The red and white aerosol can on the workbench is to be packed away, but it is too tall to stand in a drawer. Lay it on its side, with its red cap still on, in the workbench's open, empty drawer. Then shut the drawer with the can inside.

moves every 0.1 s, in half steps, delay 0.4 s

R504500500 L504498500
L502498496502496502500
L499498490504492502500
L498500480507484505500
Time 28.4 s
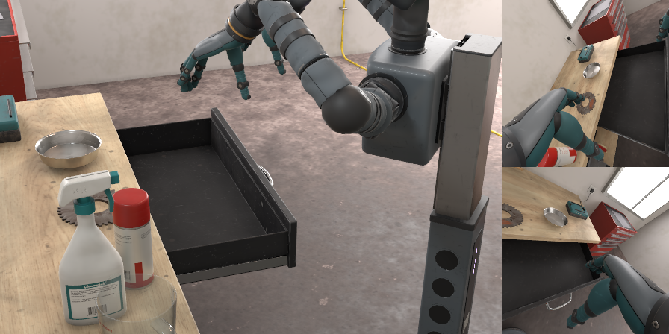C528 R502670692500600500411500545096t515488623i521606624m504606625r487607622l472604602e557627740 L483656622500600500589500455096t515512623i521394624m504394625r487393622l472396602e540642565

L496500467511476509500
L495498461513472510500
L495498459513468510500
L495502459513466512500
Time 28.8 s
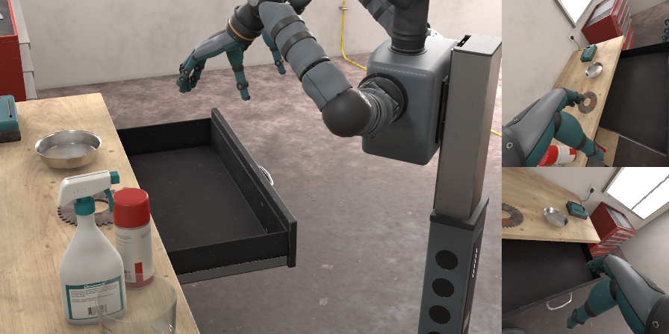C528 R502670692500600500411500545096t515488623i521606624m504606625r487607622l472604602e557627740 L483656621499600502591502459096t515512623i521394624m504394625r487393622l472396602e540643565

L495502459515468512500
L495502459515468512500
L495504459515468512500
L495506461515468512500
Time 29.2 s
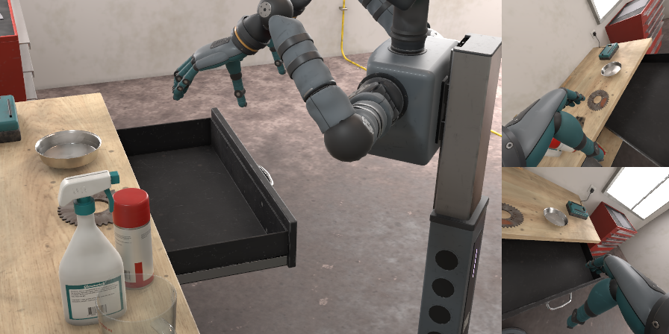C528 R502670692500600500411500545096t515488623i521606624m504606625r487607622l472604602e557627740 L480656612490599511598512482096t515512623i521394624m504394625r487393622l472396602e541652561

L495506461517468512500
L493506461517468512500
L495508461516470514500
L494510463516470514500
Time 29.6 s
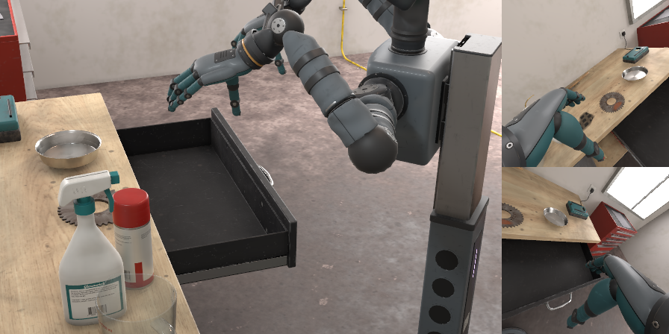C528 R502670692500600500411500545096t515488623i521606624m504606625r487607622l472604602e557627740 L478657603477595519597522508096t515512623i521394624m504394625r487393622l472396602e550656558

L494510463516470514500
L494512463518470514500
L494512463518470514500
L496514465518470514500
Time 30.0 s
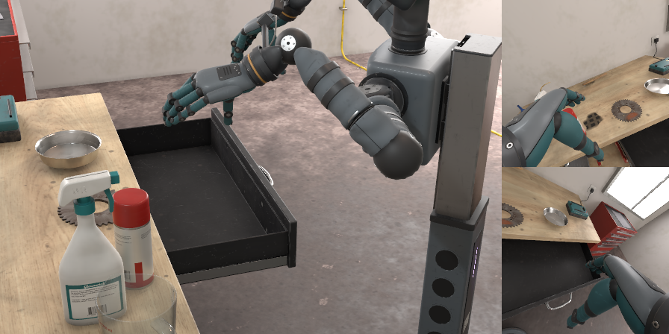C528 R502670692500600500411500545096t515488623i521606624m504606625r487607622l472604602e557627740 L475659595463590525590528534096t515512623i521394624m504394625r487393622l472396602e561659558

L496516467518470514500
L494518467518472514500
L494520467518472514500
L494522467520472517500
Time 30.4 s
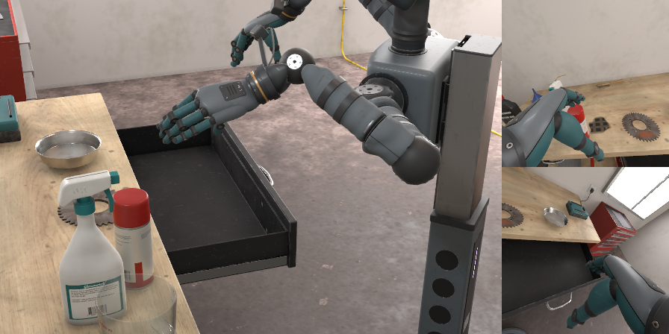C528 R502670692500600500411500545096t515488623i521606624m504606625r487607622l472604602e557627740 L472662585446580526574530560096t515512623i521394624m504394625r487393622l472396602e570662558

L496522469520472517500
L496524469520472517500
L495526471520472517500
L495528471520474519500
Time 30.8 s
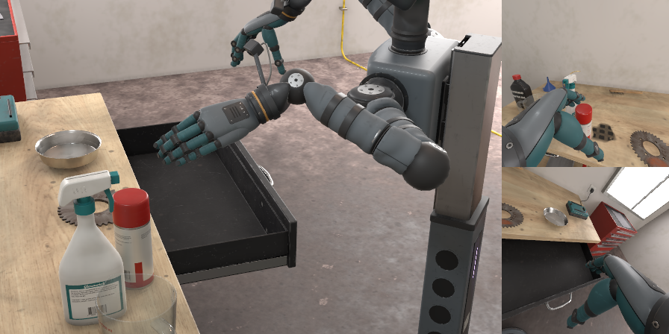C528 R502670692500600500411500545096t515488623i521606624m504606625r487607622l472604602e557627740 L470666578434571525558528577096t515512623i521394624m504394625r487393622l472396602e573664559

L493530473520474519500
L493532473520474519500
L495532475520474519500
L495532475520476519500
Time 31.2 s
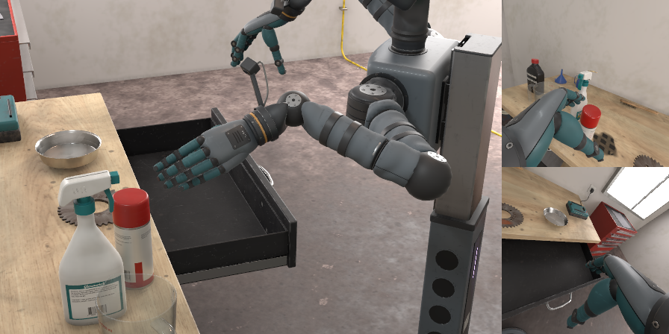C528 R502670692500600500411500545096t515488623i521606624m504606625r487607622l472604602e557627740 L467672570419556519535519592096t515512623i521394624m504394625r487393622l472396602e574671559

L495534477518478518500
L496528483514482516500
L499518492511488511500
L500510496505494507500
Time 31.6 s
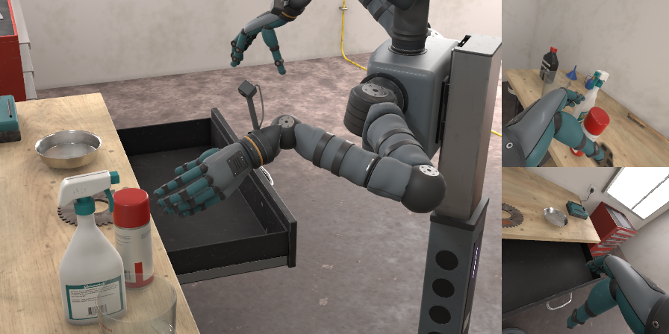C528 R502670692500600500411500545096t515488623i521606624m504606625r487607622l472604602e557627740 L465678565410543511516509598096t515512623i521394624m504394625r487393622l472396602e572675559

hold
hold
hold
hold
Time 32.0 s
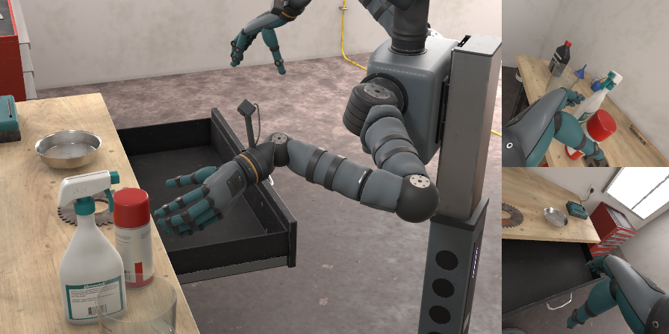C528 R502670692500600500411500545096t515488623i521606624m504606625r487607622l472604602e557627740 L464683561405532504504500600096t515512623i521394624m504394625r487393622l472396602e570680559

L504498500
L506498501
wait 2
L502500500m500501500r500501500
L492510501t500496501i500505501m500505500r500505500l500503502
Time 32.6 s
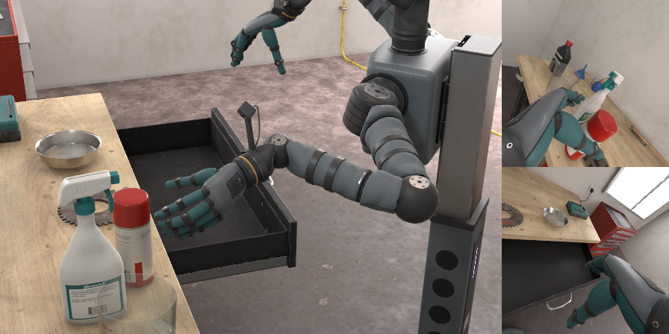C528 R502670692500600500411500545096t515488623i521606624m504606625r487607622l472604602e557627740 L464683561405532504504500600096t515512623i521394624m504394625r487393622l472396602e570680559

L479522504r500505500
L463540504t500496501i500505501m500505500r500505500l500503502
L453552502502500500500t500495501m500501500l500503501e452520498
L449556504t500489502i500505501m500501500e447528502
L451552504t500497501i500501500m500501500e445514502
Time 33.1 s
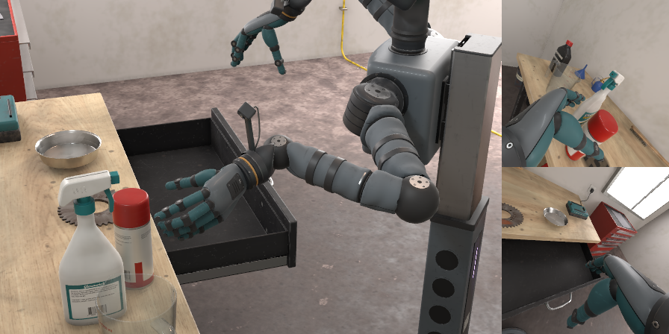C528 R502670692500600500411500545096t515488623i521606624m504606625r487607622l472604602e557627740 L463684561405532504504501600096t515511623i521396625m504395625r488395622l472396603e569681559

R504498502 L463542504t500495501i500503500m500503500
L478528501t500505499i500498499m500501500l501502501
L492512501t500504499
hold
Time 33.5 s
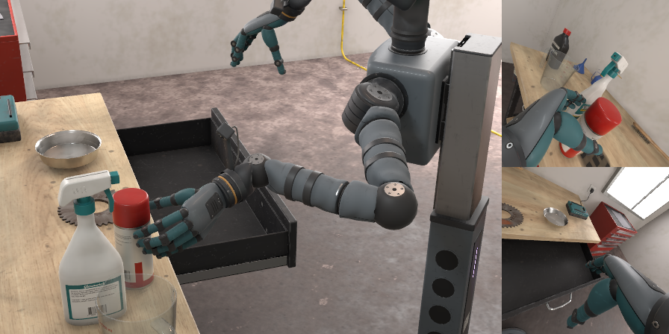C528 R502670692500600500411500545096t515488623i521606624m504606625r487607622l472604602e557627740 L453695562405532504504500600088t515503625i521402626m504399625r488400622l472401605e560684559

Li500499500
hold
Lt500499499i500504500m500503500r500503500l500511503
Lt500497500i500506500m500505500r500505500l500515504
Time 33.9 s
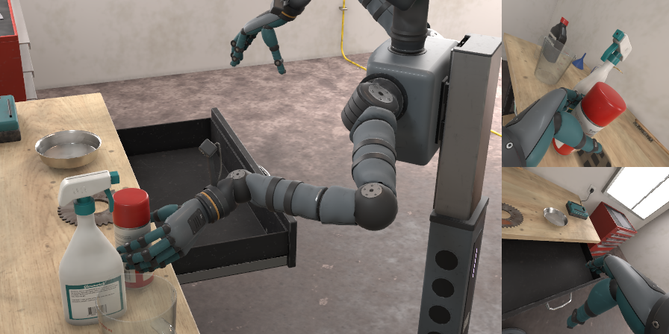C528 R502670692500600500411500545096t515488623i521606624m504606625r487607622l472604602e558627740 L446702562405532504504500600087t515504625i521402625m504401625r488400622l473403605e553684559

Lt500496500i500505500m500505500r500505500
Lt500495500i500505500m500505500r500505500l500507501
Li500506500m500505500r500505500l500504500
Lt500496500i500505500m500505500r500505500l500503500
Lt500496500i500506500m500505500r500505500l500499500
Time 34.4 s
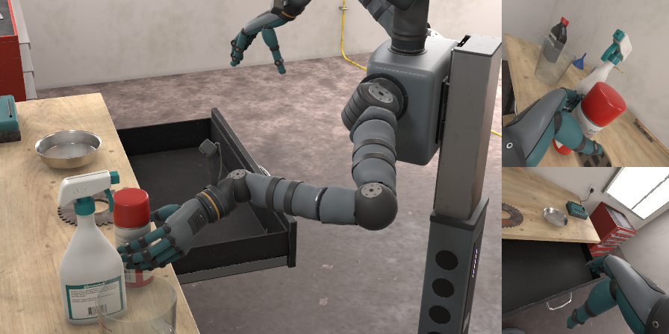C528 R502670692500600500411500545096t515488623i521606624m504606625r487607622l472604602e558627740 L446702562405532504504500600085t515504624i521405625m504404625r488403622l473413609e553684559

Lt500496500i500506500m500505500r500505500
Lt500496500i500505500m500505500r500505500
Lt500496500i500505500m500505500r500505500l500499500
Lt500496500i500500501m500505500r500505500
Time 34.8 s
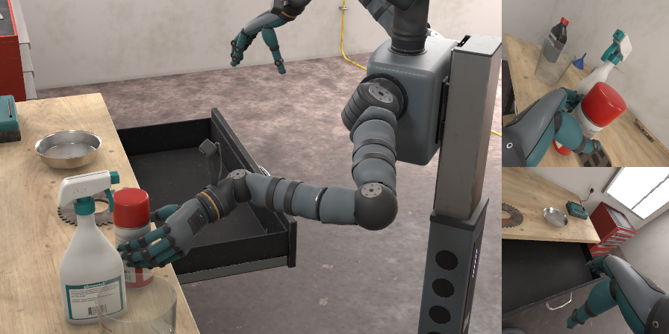C528 R502670692500600500411500545096t515488623i521606624m504606625r487607622l472604602e558627740 L446702562405532504504500600073t515498625i521412625m504410625r488409622l473420609e553684559

Lt500496500i500499500m500505500r500505500l500499500
Lt500487499i500507499m500503499r500502500
Lt501472497i500516498m500506499r500503500
L502496502t503460492i500520497m500510498r500505499l500501500
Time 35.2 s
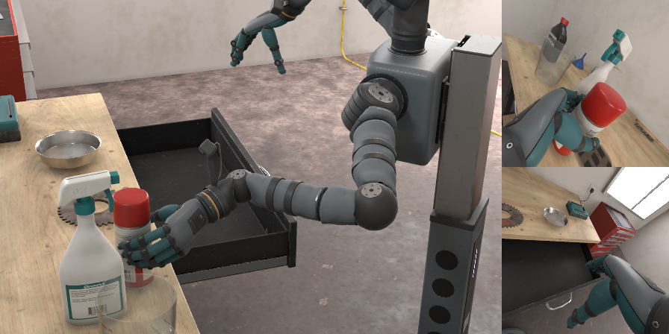C528 R502670692500600500411500545096t515488623i521606624m504606625r487607622l472604602e558627740 L446702562405532504504500600062t515494625i521418625m504416625r488415622l473418609e553684559

L503482504m500511498
L505462509t503461490i499522496m500514497r500506499
L506440521494506501500l500501500
L506430537488512499500
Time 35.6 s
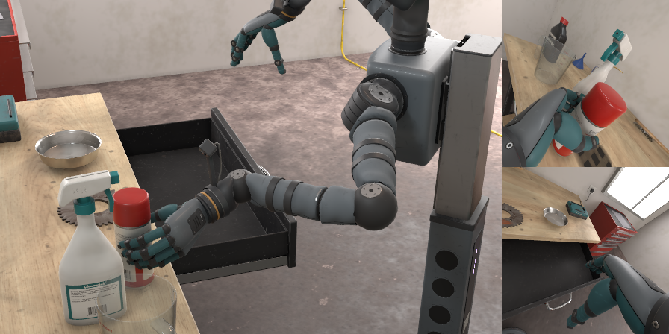C528 R502670692500600500411500545096t515488623i521606624m504606625r487607622l472604602e558627740 L446702562405532504504500600057t515491624i521420625m504417625r488416622l473417609e553684559

L504450551483520494500t502462491r501507500
L501476559479524493500
L499492558477526493500
L499494558477528493500
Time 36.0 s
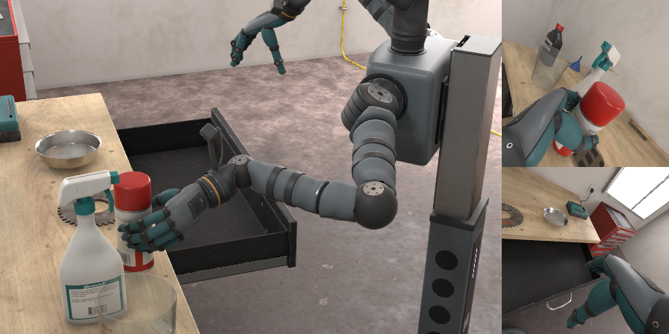C528 R502670692500600500411500545096t515488623i521606624m504606625r487607622l472604602e558627740 L447693565406533506507503600056t516489624i521420625m504417625r487416621l473419609e553683559

L501496559477528493500
L503496561477528493500
L503496559475526493500
L503498559475526491500
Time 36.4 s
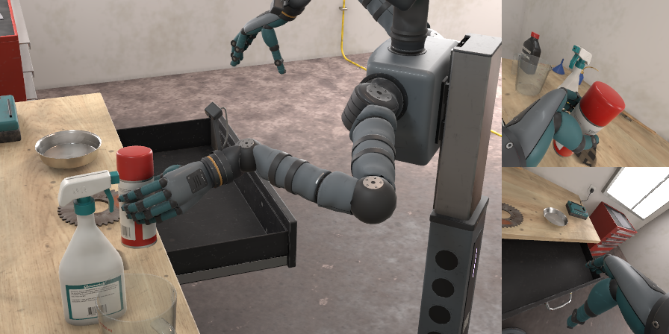C528 R502670692500600500411500545096t515488623i521606624m504606625r487607622l472604602e558627740 L446689580411541518528520594056t516489624i521420625m504417625r487417622l473419609e552680558

L503500559477528491500
L505500559477528493500
L507502557475526493500
L507502559475526493500e477494503
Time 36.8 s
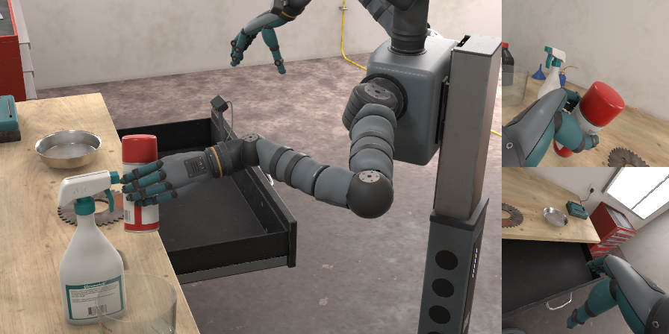C528 R502670692500600500411500545096t515488623i521606624m504606625r487607622l472604602e558627740 L447689593418551527548534581056t516489624i521420625m504417625r487417622l473419609e550677558

L507504559477526493500t500461491l500501500
L507504557476526495500
L509506558475526493500
L509506558475528493500
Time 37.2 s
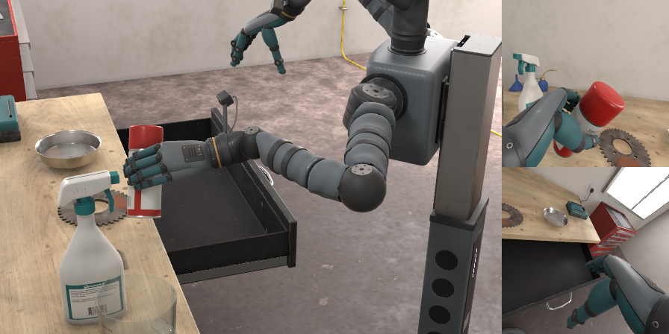C528 R502670692500600500411500545096t515488623i521606624m504606625r487607622l472604602e558627740 L448690605427560532563543564056t516490624i521420625m504418625r487417622l473419609e547674558

L511508558474528495500
L511510558476526495500
L513510558477526493500
L513512556474526495500
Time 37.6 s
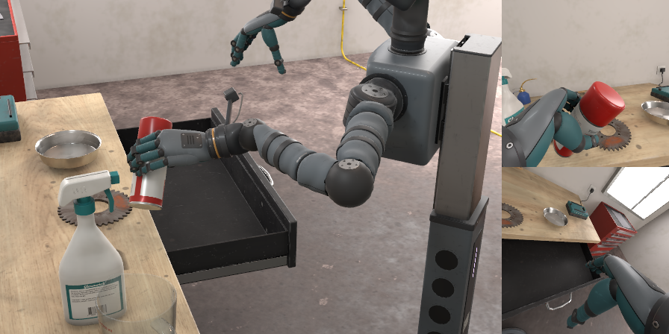C528 R502670692500600500411500545096t515488623i521606624m504606625r487607622l472604602e558627740 L449693619438571534578550538056t515490624i521420625m504418625r487417622l473420609e541672559

L515514558474526495500
L517514558474526495500
L517516556474526495500
L517516556476526495500
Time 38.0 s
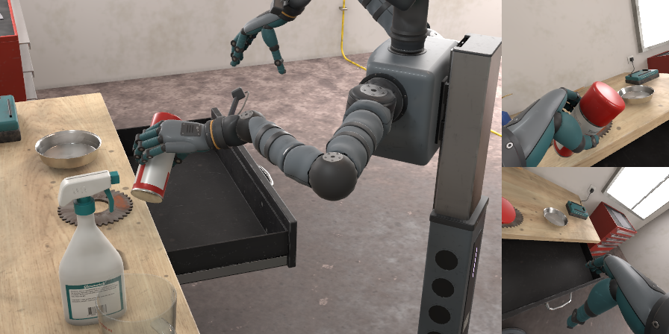C528 R502670692500600500411500545096t515488623i521606624m504606625r487607622l472604602e558627740 L451696630447578532585551515056t515490624i521420625m504418625r487417622l473420609e535671561

L519518557476526495500
L522520555474526495500
L522522555474526497500
L521524557474528497500e453490537
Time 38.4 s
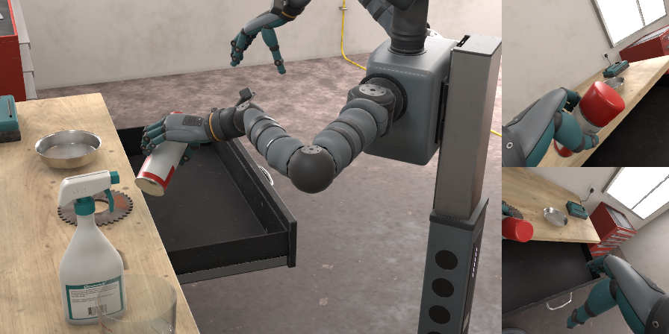C528 R502670692500600500411500545096t515488623i521606624m504606625r487607622l472604602e558627740 L455700643456586526587548488056t516490624i521420625m504418625r487417622l473420609e526669565

Re496498500 L523524557474528495500t499461490l500501500e453486541
L526526555474526497500e455488543
L524534549476526497500
L521540545476526497500
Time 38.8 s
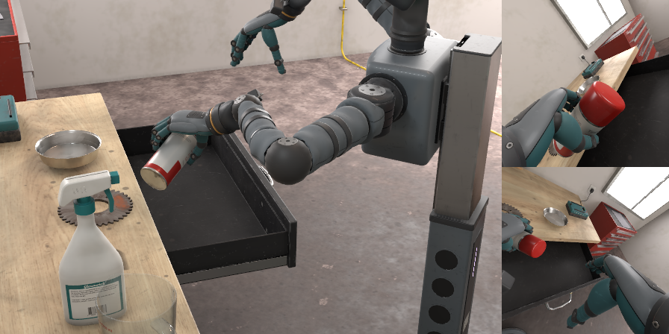C528 R502670692500600500411500545096t515488623i521606624m504606625r487607622l472604602e558627740 L459706655463592517583540462056t516490624i521420625m504418625r487417622l473420609e517668571

L520550539474526495500
L516562532474526495500
L513572526474526495500
L512580520476526495500
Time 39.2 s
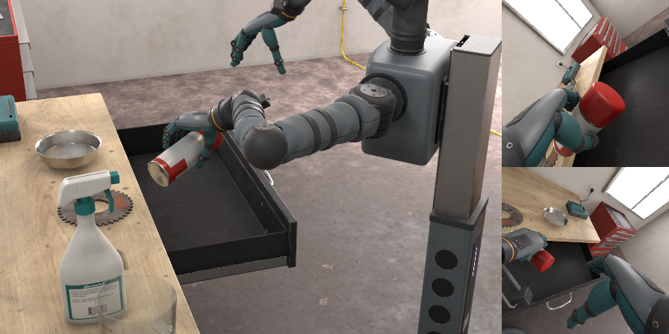C528 R502670692500600500411500545096t515488623i521606624m504606625r487607622l472604602e558627740 L464714666469595506574528438056t515490624i521420625m504417625r487417622l473420609e507666580

L509580513478524495500e477512544
L505576509478520495500
L503558506484516498500
L504538502490510499500
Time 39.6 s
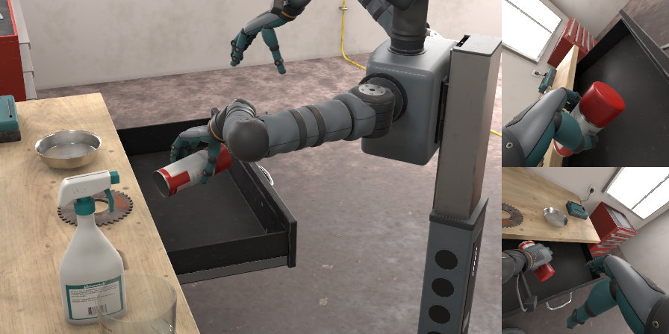C528 R502670692500600500411500545096t515488623i521606624m504606625r487607622l472604602e558627740 L467731672473596491558509419056t515490624i521420625m504417625r487417622l473420609e499669592

L504516500496506500500
hold
hold
hold
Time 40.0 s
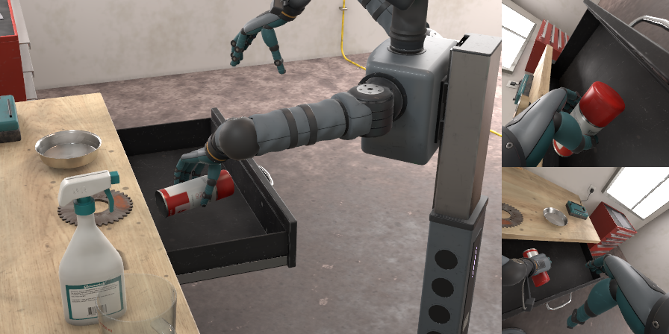C528 R502670692500600500411500545096t515488623i521606624m504606625r487607622l472604602e557627740 L467745673474595483548497412056t515490624i521420625m504417625r487417622l473420609e496671598

L502512502498500502500
L502526502498500504500
L502534502497500506500
L502536502497500506500
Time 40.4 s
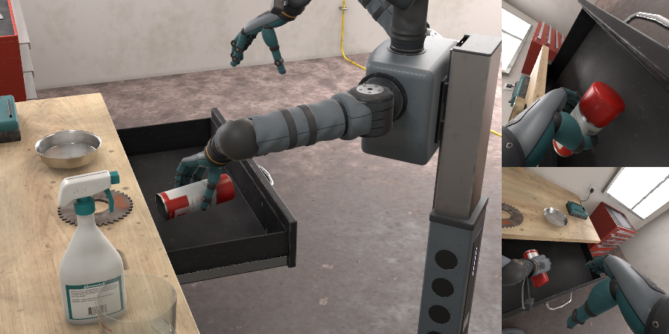C528 R502670692500600500411500545096t515488623i521606624m504606625r487607622l472604602e557627740 L468746673474595482547496412056t515490624i521420625m504417625r487417622l473420609e495672599

L502534500498500504500
L502528500498502504500
L502514502
hold
